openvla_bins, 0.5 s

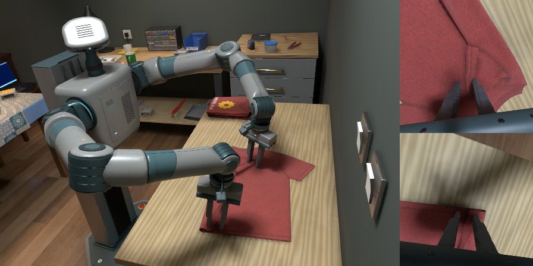R 49 286 978, -6 84 54, -97 -17 15, 30. L 215 115 1231, -1 79 62, -72 -43 54, 30. Base. Camera 1572, -10 -85 -51

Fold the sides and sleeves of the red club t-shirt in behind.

141 127 125 123 140 110 60 137 131 119 111 137 116 60 128 128 128
